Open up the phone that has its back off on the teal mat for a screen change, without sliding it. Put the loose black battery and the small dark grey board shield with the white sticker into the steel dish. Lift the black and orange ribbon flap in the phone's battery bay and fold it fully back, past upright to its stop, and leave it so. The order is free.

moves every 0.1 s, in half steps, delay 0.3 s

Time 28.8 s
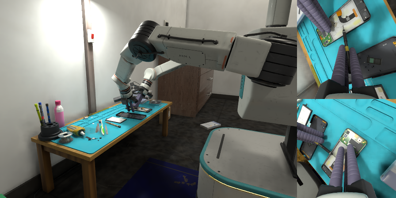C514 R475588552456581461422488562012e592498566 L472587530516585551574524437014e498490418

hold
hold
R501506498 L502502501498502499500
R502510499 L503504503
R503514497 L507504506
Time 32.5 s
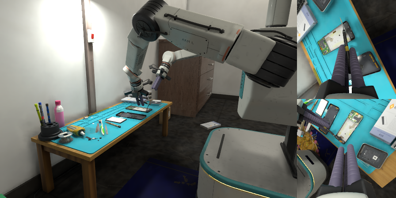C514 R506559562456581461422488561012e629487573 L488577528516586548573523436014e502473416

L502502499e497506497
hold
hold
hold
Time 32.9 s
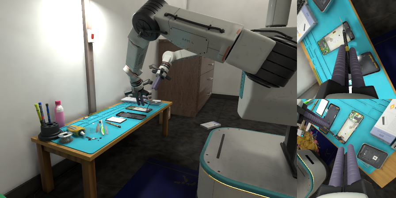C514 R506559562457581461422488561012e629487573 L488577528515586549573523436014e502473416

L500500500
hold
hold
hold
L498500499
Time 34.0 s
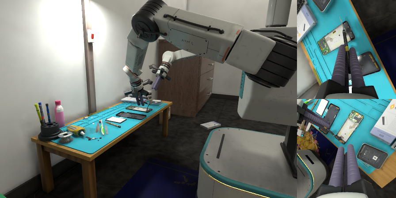C514 R506559562457581461422488561012e629487573 L488577528516586548573523436014e501474415

L493500504
L493500502
L494500500
hold
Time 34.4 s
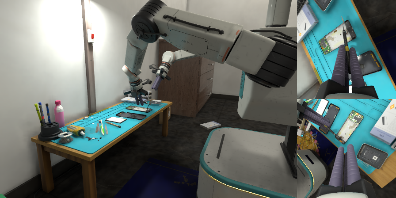C514 R506559562457581461422488561012e629487573 L486576529516586548573523436014e501474416

hold
hold
R501500498500500500533 L489488487
L475476471
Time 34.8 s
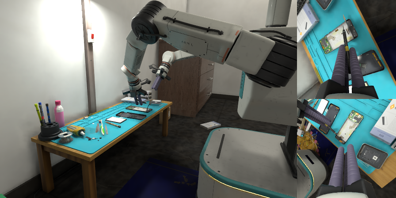C514 R506559562457581461422488561012e629487573 L485576530516586548573523436014e501475416

L462468457499502504500
L453468449496504507500
L445472434492510514500e494474461
L440482422490516522500e498470460
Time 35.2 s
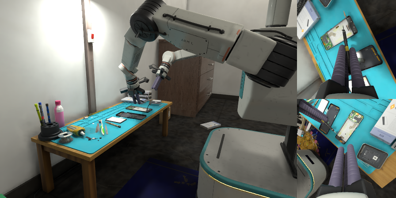C514 R506559562457581460422488561019e629487573 L481573525515586548573523436014e500473413

L438486420487518528500e503468466
L438486420486518529500e508464471
L436486419486518529500e509464471
L438488420487518528500e508468471
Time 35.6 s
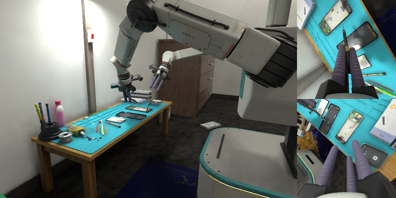C514 R506559562457581460422488561045e629487573 L470568513509589544566528430014e499467404

L438488420487516528500e509470471
L436486419487516528500e511470472
L436486419486518529500e511472472
L438484420486518529500e510472470
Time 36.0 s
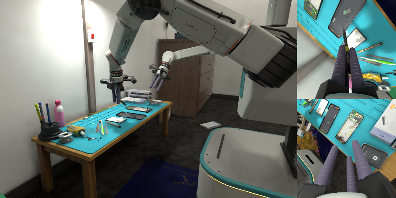C514 R506559562457581460422488561045e629487573 L456565495494594535548533419014e500459396

L438484422487518528500
L436484421487518528500
L436484419486516529500
L438484422488516530500e513478474
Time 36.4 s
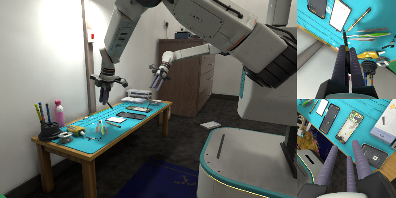C514 R506559562457581460422488561045e629487573 L441561476476593527527533409014e502453388

L438484422488518530500e511484472
Re498494499 L438484422487518528500e512484476
L438482422487518528500e513482483
L438482422489518528500e513482489
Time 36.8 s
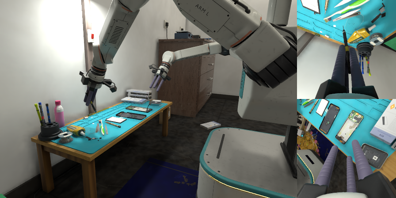C514 R506559562457581460422488561045e629486573 L428558461461589523510528405014e505448382

L434484427489516528500e509488496
L432486437489514526500e501498502
L428496459491510518500
L428502483495506511500
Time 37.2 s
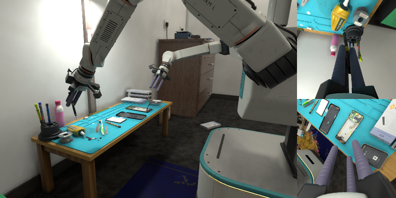C514 R506559562457581460422488561045e628486573 L412553442445581521489518402014e507445376

L438514500
L451520506
L472528505
L491530502
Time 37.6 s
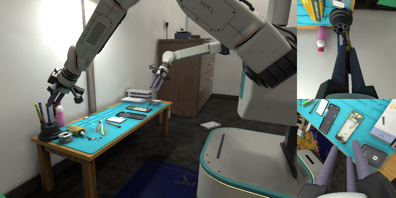C514 R506559562457581460422488561045e628486573 L399552435438575521480511403014e504449375

L499528502
L499522502e493512511
L500514500
hold
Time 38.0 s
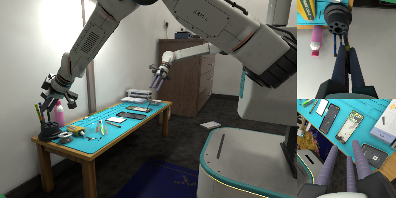C514 R506559562457581460422488561045e628486573 L392559436437575521480511403014e499456377

hold
hold
L501502498
L496506499502498507500
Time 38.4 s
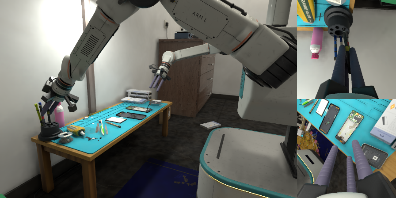C514 R506559562457581460422488561045e628486573 L391561436437575521480511403014e499457378

L496508501504498509500
L499506502
L501508498499500502500
L501508498
L502504499
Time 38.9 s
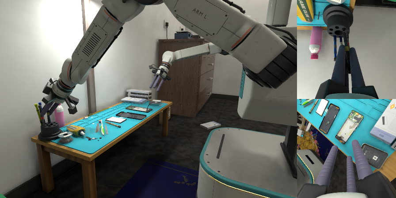C514 R506559562457581460422488561045e628486573 L391562436434572522480511403014e501455386

L501504496
L501504498496500499500
L498506501493500496500
L497506505491500494500
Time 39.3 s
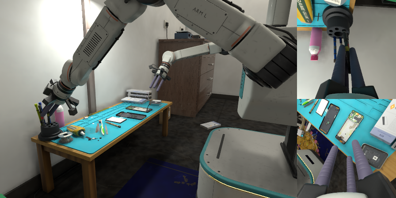C514 R506559562457581460422488561045e628486573 L391563436434572522480511403014e502455390

L497508503490500491500
L497508505491500494500
L497510503493500494500
L499512504493500494500
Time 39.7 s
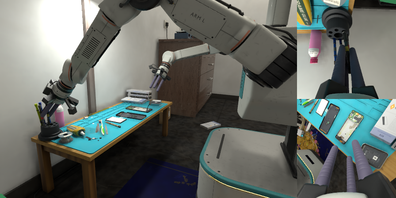C514 R506559562457581460422488561045e628486573 L390564437436575517481506402014e499458384

L499512502495500497500
L500512500
L500512500
L501508498500500500500
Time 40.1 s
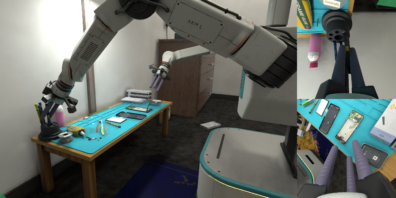C514 R506559562457581460422488561045e628486573 L390566438440579513481502402014e496463382

hold
hold
L500502500500500500516
hold
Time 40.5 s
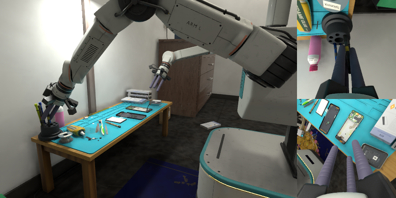C514 R506559562457581460422488561045e628486573 L390568438440579512481500402014e495464383

hold
hold
hold
hold
L501500498
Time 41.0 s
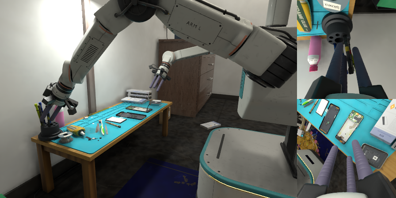C514 R506559562457581460422488561045e628486573 L390568438440579512481500402030e495464383

L507490498
L518478494
L524468494
L526468494
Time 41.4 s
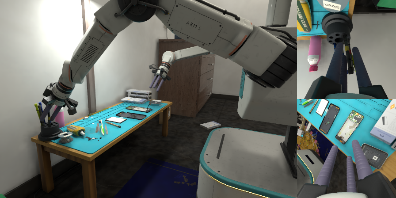C514 R506559562457581460422488561045e628486573 L390568438440579512481500402030e495464383

L533460494e521462483
L539450492e527454476
L544444491
L544444491
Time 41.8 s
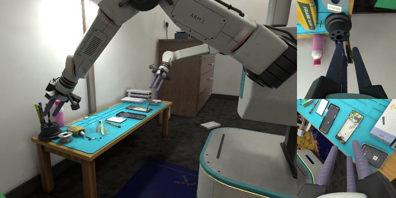C514 R506559562457581460422488561045e628486573 L394563437440579512481500402030e499457382

L537454493
L527468492
L514486495
L505496497
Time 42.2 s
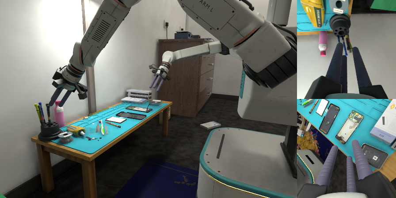C514 R506559562457581460422488561045e628486573 L403550435440579512481500402030e506446377

hold
hold
hold
hold
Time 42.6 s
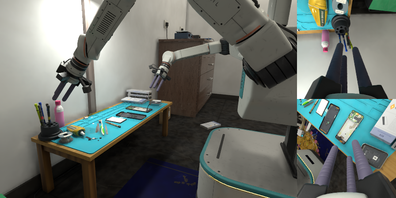C514 R506559562457581460422488561045e628486573 L407545435440579512481500402030e509442375

hold
hold
hold
hold
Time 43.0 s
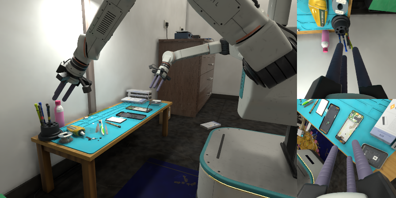C514 R506559562457581460422488561045e628486573 L407545435440579512481500402030e509442375

hold
hold
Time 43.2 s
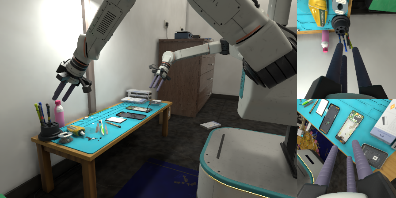C514 R506559562457581460422488561045e628486573 L407545435440579512481500402030e509442375

hold
hold
hold
hold
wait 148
done
